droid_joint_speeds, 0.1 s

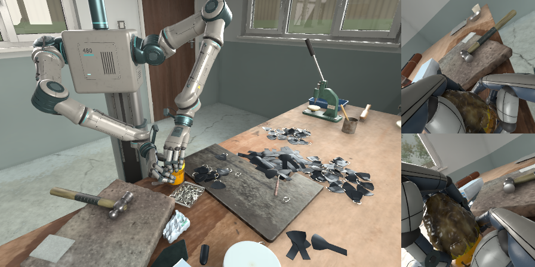R joints 69 -15 49 82 -35 82 -7, 399 291 36, 26 88 -41, 96 -28 2, 60, tips 16 9 123, 24 86 123, 5 83 123, -8 28 65, -17 31 57. L joints 158 57 -24 133 -15 16 -72, 393 288 76, 1 0 -100, -92 40 0, 62, tips 20 -12 122, 21 -90 123, 4 -89 123, -13 -83 119, -28 -84 106. Torso joints 817. Camera 1090 354 527, -90 4 -44, 5 100 -1

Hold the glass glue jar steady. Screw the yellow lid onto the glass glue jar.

[0.01, 0.01, 0.00, 0.02, -0.01, 0.01, 0.01, 0.51, 0.000, 0.000, 0.000, 0.000, 0.000, 0.000, 0.000, 0.000, 0.000, 0.000, 0.000, 0.000, 0.000, 0.000, 0.000, -0.13, -0.36, 0.16, 0.40, 0.46, 1.09, 0.26, 0.49, 0.068, 0.168, 0.089, 0.001, -0.126, 0.011, -0.009, -0.054, 0.010, -0.013, 0.001, 0.000, 0.000, 0.000, 0.000, 0.001]
